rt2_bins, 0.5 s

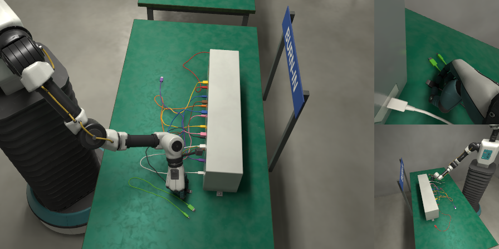R 284 -667 2, 20 -22 -96, -75 -66 0, 5, tips 20 32 108, 18 57 109, 6 45 63, -11 43 55, -23 42 50. Base. Camera -131 -1110 1344, 39 42 -82, 77 -64 3

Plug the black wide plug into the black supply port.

0 128 128 128 128 128 128 243 129 124 130 127 135 131 128 128 128 128 128 128 128 128 128 128 128 128
